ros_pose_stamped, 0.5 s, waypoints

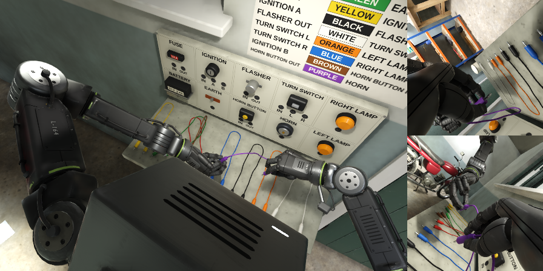R 454 -30 183, 7 49 -87, -10 87 49, 3, tips 12 29 105, 21 45 106, 5 46 105, -9 36 47, -18 35 43. L 422 113 161, 77 -51 -40, 63 72 29, 7, tips 13 -28 104, 20 -48 105, 5 -47 106, -9 -35 47, -18 -35 43. Base. Camera 84 -23 868, 47 27 -84, 49 -87 -1
right_pose: {position: {x: 0.4545, y: -0.0295, z: 0.1826}, orientation: {x: -0.039, y: 0.965, z: 0.254, w: 0.049}}
right_gripper: {position: 0.0034}
right_thumb: {thumb_x: 0.0125, thumb_y: 0.0294, thumb_z: 0.1047}
right_index: {index_x: 0.0212, index_y: 0.0449, index_z: 0.1058}
right_middle: {middle_x: 0.0051, middle_y: 0.0460, middle_z: 0.1050}
right_ring: {ring_x: -0.0089, ring_y: 0.0360, ring_z: 0.0470}
right_little: {little_x: -0.0182, little_y: 0.0346, little_z: 0.0429}
left_pose: {position: {x: 0.4218, y: 0.1125, z: 0.1609}, orientation: {x: 0.367, y: 0.751, z: -0.072, w: 0.545}}
left_gripper: {position: 0.0067}
left_thumb: {thumb_x: 0.0129, thumb_y: -0.0282, thumb_z: 0.1044}
left_index: {index_x: 0.0203, index_y: -0.0479, index_z: 0.1052}
left_middle: {middle_x: 0.0049, middle_y: -0.0472, middle_z: 0.1058}
left_ring: {ring_x: -0.0086, ring_y: -0.0350, ring_z: 0.0470}
left_little: {little_x: -0.0182, little_y: -0.0347, little_z: 0.0429}
base: {forward: 0.0000, left: 0.0000, turn_left: 0.000}

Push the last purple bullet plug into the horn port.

right_pose: {position: {x: 0.4542, y: -0.0290, z: 0.1822}, orientation: {x: -0.039, y: 0.965, z: 0.254, w: 0.049}}
right_gripper: {position: 0.0000}
right_thumb: {thumb_x: 0.0165, thumb_y: 0.0406, thumb_z: 0.1015}
right_index: {index_x: 0.0184, index_y: 0.0364, index_z: 0.1024}
right_middle: {middle_x: 0.0048, middle_y: 0.0424, middle_z: 0.1031}
right_ring: {ring_x: -0.0091, ring_y: 0.0362, ring_z: 0.0466}
right_little: {little_x: -0.0179, little_y: 0.0346, little_z: 0.0429}
left_pose: {position: {x: 0.4216, y: 0.1130, z: 0.1610}, orientation: {x: 0.367, y: 0.751, z: -0.072, w: 0.545}}
left_gripper: {position: 0.0000}
left_thumb: {thumb_x: 0.0149, thumb_y: -0.0412, thumb_z: 0.1004}
left_index: {index_x: 0.0183, index_y: -0.0409, index_z: 0.1022}
left_middle: {middle_x: 0.0049, middle_y: -0.0382, middle_z: 0.1008}
left_ring: {ring_x: -0.0088, ring_y: -0.0352, ring_z: 0.0468}
left_little: {little_x: -0.0179, little_y: -0.0347, little_z: 0.0428}
base: {forward: 0.0024, left: 0.1131, turn_left: 0.000}
